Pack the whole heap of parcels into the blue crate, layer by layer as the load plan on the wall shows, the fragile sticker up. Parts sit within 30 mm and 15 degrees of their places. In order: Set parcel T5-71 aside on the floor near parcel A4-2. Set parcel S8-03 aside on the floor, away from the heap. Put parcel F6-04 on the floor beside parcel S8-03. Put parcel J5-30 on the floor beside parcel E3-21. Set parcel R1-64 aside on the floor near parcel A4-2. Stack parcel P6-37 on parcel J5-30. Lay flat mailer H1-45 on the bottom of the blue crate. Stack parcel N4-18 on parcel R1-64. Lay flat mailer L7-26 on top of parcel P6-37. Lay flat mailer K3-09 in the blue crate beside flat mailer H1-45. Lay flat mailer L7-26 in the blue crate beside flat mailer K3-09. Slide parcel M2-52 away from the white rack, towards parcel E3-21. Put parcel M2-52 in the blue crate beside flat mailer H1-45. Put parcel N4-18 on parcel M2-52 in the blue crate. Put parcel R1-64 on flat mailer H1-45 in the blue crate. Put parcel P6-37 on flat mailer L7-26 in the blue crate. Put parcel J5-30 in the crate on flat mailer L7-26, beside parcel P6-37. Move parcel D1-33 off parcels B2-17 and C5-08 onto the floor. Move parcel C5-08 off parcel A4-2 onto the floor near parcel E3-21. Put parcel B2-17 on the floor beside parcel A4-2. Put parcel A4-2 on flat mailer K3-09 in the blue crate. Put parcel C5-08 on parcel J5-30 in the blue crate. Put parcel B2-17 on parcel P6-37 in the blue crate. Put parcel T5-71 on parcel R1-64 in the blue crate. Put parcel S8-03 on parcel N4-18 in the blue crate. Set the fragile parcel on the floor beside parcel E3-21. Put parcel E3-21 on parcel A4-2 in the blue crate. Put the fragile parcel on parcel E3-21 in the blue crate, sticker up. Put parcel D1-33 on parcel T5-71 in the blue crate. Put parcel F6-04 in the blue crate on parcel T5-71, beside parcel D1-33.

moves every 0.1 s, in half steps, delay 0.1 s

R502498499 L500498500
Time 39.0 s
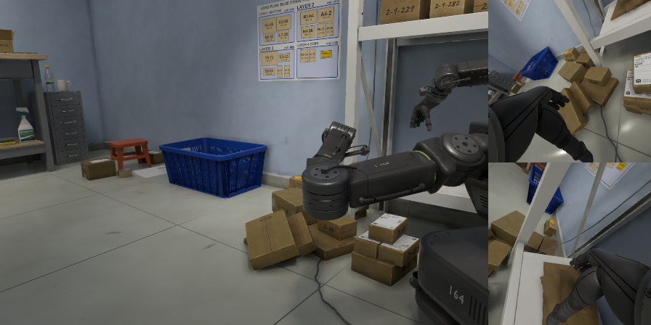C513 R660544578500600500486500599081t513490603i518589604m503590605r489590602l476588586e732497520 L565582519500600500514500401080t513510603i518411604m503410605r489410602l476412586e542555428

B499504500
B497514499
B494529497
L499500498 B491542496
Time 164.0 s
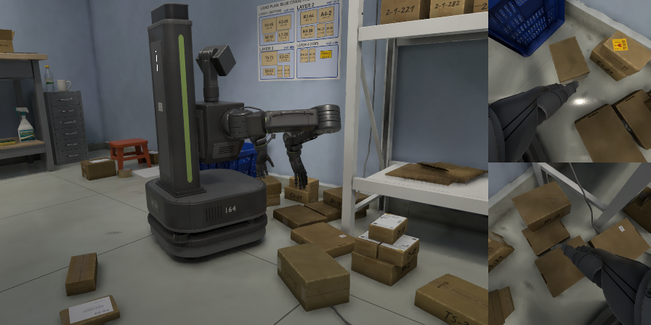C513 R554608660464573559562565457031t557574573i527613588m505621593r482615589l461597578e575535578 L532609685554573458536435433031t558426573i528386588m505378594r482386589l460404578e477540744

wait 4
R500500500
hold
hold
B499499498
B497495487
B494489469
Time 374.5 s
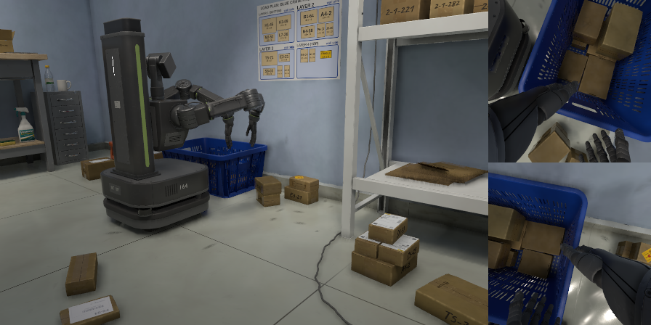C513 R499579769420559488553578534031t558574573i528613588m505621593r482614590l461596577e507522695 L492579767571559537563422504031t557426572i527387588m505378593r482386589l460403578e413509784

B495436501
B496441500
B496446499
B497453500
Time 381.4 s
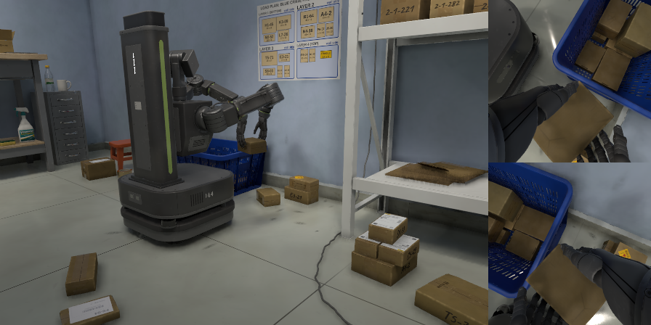C513 R508573750426561472546576545022t557574573i526605594m505612600r483606595l462589583e532516674 L503573747562561549562424516022t558426573i526395594m505388600r483394596l462411583e433503758

R430488536497486505500i499495504 L451484544501482497500
R454492520l501495502 L474490528i499507504m500506503r500506503
Rr501493504 L489494516503492495500
Li499507505
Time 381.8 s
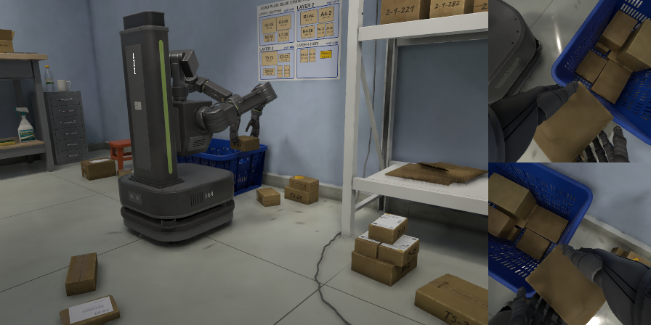C513 R499571756429562466543576549022t557574573i526605595m505612600r483605596l462588583e524515683 L495571753557562554561424522021t558426573i527395594m505388600r483395596l462411583e425498761

R486500496 Lr500506504
L506496506i498507504m500505503
Ri500494503
Ri500494502l501496503 B500501500
B502509500
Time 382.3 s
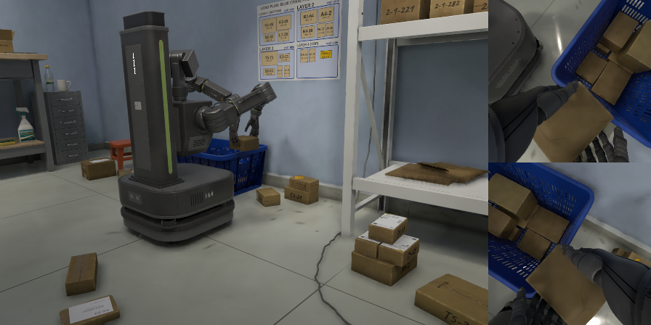C513 R499571757429561466542576549022t557574573i526605595m505612600r483605596l462588583e524515684 L494571753557562554561424523022t558426573i526395595m505388600r483395596l462411583e424498761

Rl501496503 B505522499
Ri499495503 B509538498
Li499507504l502504503 B512549497
B514555497
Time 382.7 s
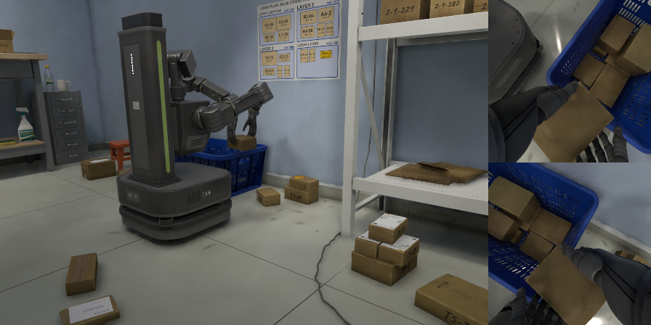C513 R494570763428561467543576549021t557574573i526604595m505612600r483605596l462589583e519515691 L489571760557562555561424522021t558426573i526396595m505388600r483395596l462411583e419498768

Rm499495503 B513555497
Rl502496502 Lr501507503 B511549498
B509537498
B506522499
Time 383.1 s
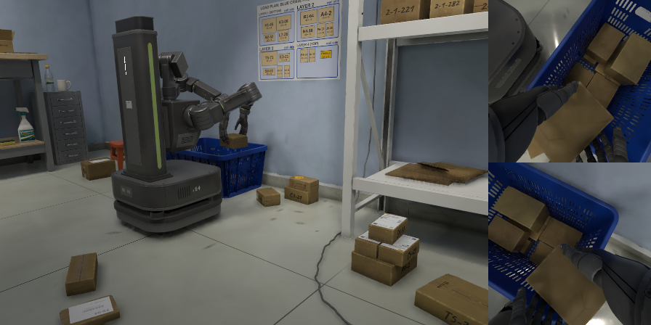C513 R482571782428562467543576548022t557574573i526605595m504612600r483605596l462589583e506515709 L477571779557562554561424522022t558426573i526395595m505388600r483395596l463411583e407498787

hold
Rr501492505
hold
Rm500494504 Ll501504502
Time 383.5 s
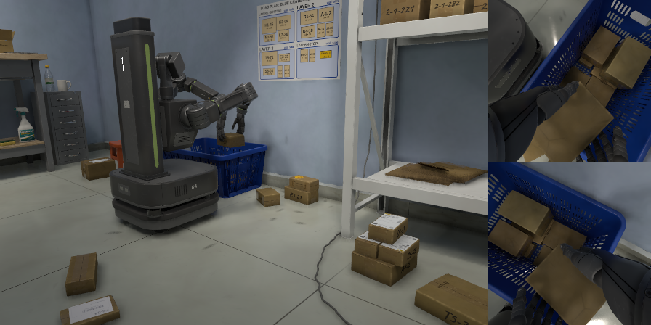C513 R479571786428561467543576549022t557574573i526605595m504612600r483606596l463589583e503515713 L474571783557562554561424522021t558426573i527395595m505388600r483395596l463411583e404498792

Lr500506504
Rl501496502
Rm500494503 Li498507503m500505503
Ri499494504r501491504
Ll501505502
hold
Li498507504
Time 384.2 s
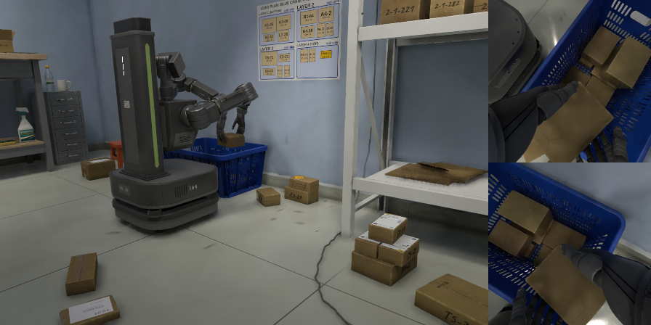C513 R479571786428562467543576549021t557574573i526604595m505611600r483605596l463589583e503515713 L474571783557562554561424522022t558426573i526396594m505388600r483395596l463411583e404498792

Ll501504502
hold
Ri499495503
R488500496497502505500r501492504 L504498507504502494500r500507503
R482500498497506505500 L501498510504506494500l501504503
R475502502497516505500i499495502 L491498518503514495500
R466502507497526505500l501497503 L481500525503526495500i499507505
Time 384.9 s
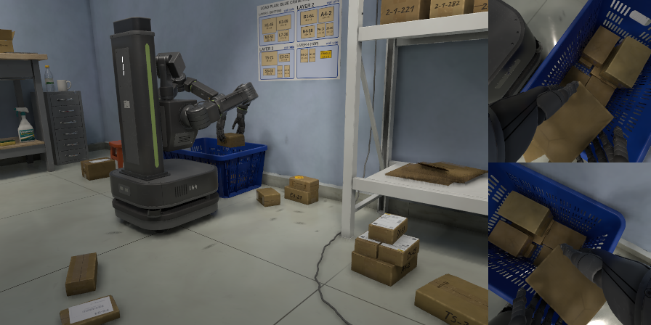C513 R479571786428561468543576548021t557574573i526604595m505611600r483605596l463589583e503515713 L474571783558561553561424521022t558426573i526395594m505388600r483395596l462412583e404498792

R458504512497538505500 L469500534503536495500
R450504515497546505500 L463500540503544495500
R445502518497550505500m500495503l501496502 L459500541503548495500i499508504r501506504l501504502
R443502519497552505500i500495503 L459502541503550495500
